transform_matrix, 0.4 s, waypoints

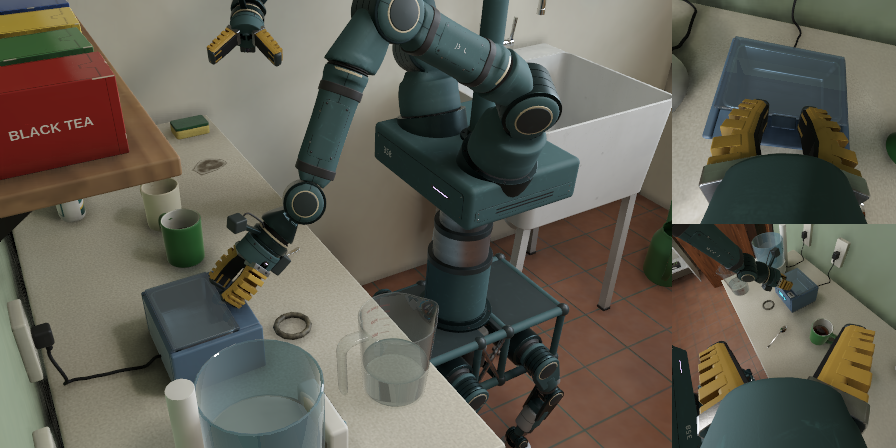R 511 -141 1219, 40 77 -49, 90 -43 5, 87. L 708 221 973, 77 1 -64, 1 -100 0, 35. Camera 964 1108 1687, -39 -74 -54, -88 47 -1
right matrix: 0.172 0.900 0.401 0.511 0.461 -0.434 0.774 -0.141 0.870 0.052 -0.490 1.219; gripper: 0.087
left matrix: 0.641 0.012 0.767 0.708 0.006 -1.000 0.011 0.221 0.768 -0.003 -0.641 0.973; gripper: 0.035

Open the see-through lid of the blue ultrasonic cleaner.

right matrix: 0.172 0.900 0.401 0.511 0.461 -0.434 0.774 -0.141 0.871 0.052 -0.489 1.219
left matrix: 0.642 0.002 0.767 0.710 0.007 -1.000 -0.003 0.220 0.767 0.007 -0.642 0.967; gripper: 0.033
